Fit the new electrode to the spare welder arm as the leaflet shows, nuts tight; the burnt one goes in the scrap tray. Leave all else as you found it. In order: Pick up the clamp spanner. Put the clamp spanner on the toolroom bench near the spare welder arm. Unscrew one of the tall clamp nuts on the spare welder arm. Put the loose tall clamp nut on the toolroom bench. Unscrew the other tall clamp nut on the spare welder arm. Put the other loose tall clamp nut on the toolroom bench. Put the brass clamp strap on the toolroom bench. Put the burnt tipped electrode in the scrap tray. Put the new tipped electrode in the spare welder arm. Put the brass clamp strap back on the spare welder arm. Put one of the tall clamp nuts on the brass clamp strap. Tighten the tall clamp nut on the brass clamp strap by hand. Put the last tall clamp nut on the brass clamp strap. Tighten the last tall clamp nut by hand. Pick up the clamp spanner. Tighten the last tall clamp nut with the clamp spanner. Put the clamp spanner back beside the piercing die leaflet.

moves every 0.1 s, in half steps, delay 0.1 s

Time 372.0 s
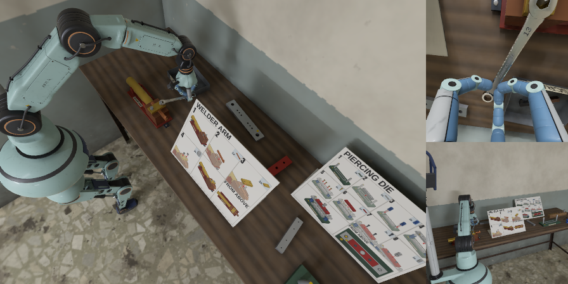C561 R482706432502600493474508596007t500483633i506506634m495506634e409608403

R473500488500502500500
R473500488
R475500487
R473500488499502503500
R473500488499504503500
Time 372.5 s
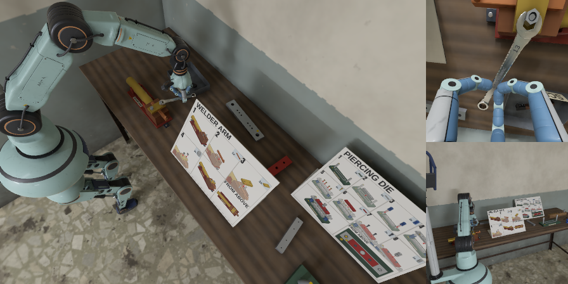C561 R475706430502600492475508596007t500483633i506506634m494507634e404603402

R475500487
R482500489
hold
hold
hold
R495498497500496500500
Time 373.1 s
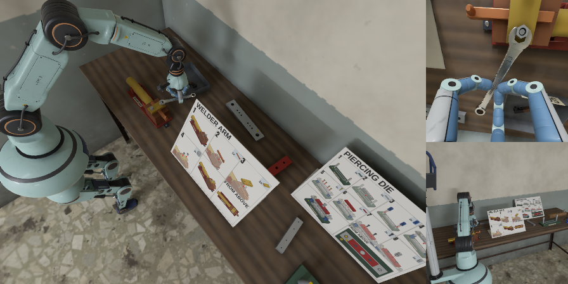C561 R473706429502600492476508597007t500483633i505506634m494507634e403601401

R494498502500490500500
R496498506500488500500
R496498506500488500500
R497498505m508493494
hold
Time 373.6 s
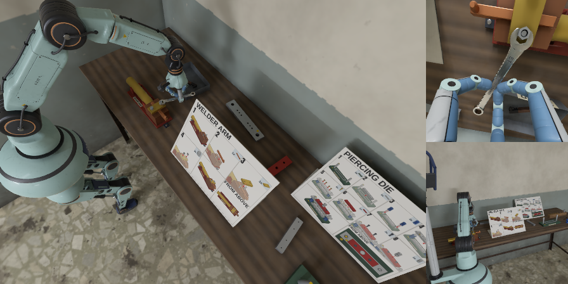C561 R472705430503600493467508594007t500482633i505506634m494506634e402601402

hold
hold
R503500501
R506500504
R508498506
R509498508
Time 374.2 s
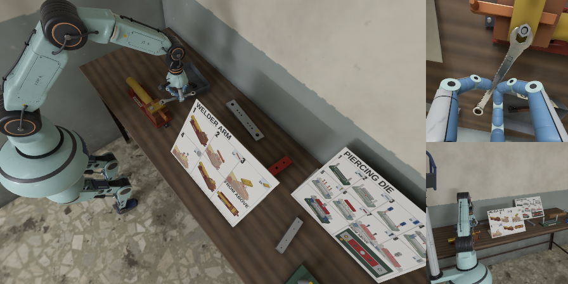C561 R473705431503600493467508594007t500481634i506505634m494505634e403601402

R511500507
R508500506
R505500503
hold
R500500500
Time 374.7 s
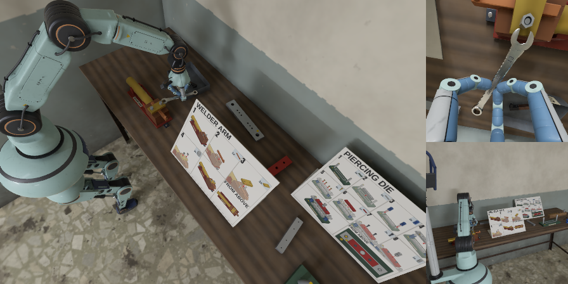C561 R475705432503600493467508594006t500481634i506505634m494505633e404603403

hold
R501494502
R506478506503500501500
R497468516503488501500
R468474536503462501500
R440482554503438503500
R424490563503426503500
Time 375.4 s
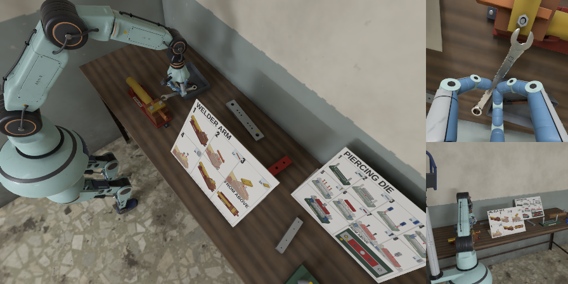C561 R471700438503600495450506586006t500481634i506505634m494505633e399599404

R417498568503420503500
R416500570503418503500
R420502569501420504500
R422508568501420504500
R429528559502424506500
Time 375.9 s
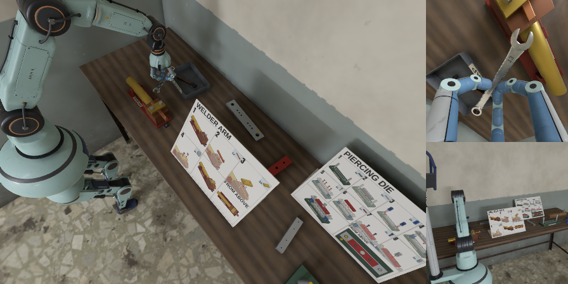C561 R449700457503600499404503529006t500481634i506505634m494505633e388594409

R452562539502438506500
R475588521501454504500
R490596508501470502500
R496586501501484502500
R500564500502494499500
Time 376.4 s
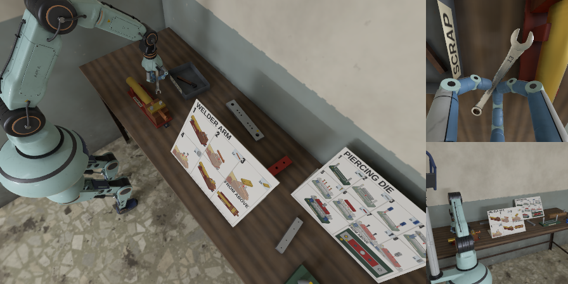C561 R439719464500600499401500483006t500481634i506505634m494505633e393603418

R500546500
R499530498
R499520498500500500500
hold
hold
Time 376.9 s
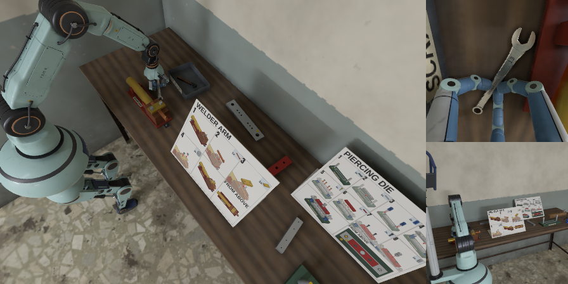C561 R439729464500600500402500481007t500482633i506506634m495506634e395606420

R500500500
hold
hold
hold
R500500500
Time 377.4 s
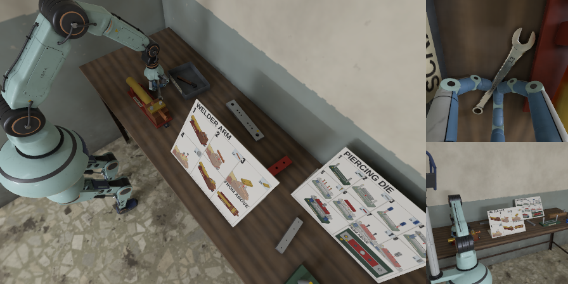C561 R439728464500600500402500481007t500482633i506506634m495506634e395606420

hold
hold
Ri494494494m506494494
hold
Rt500506497i496495494m504494494
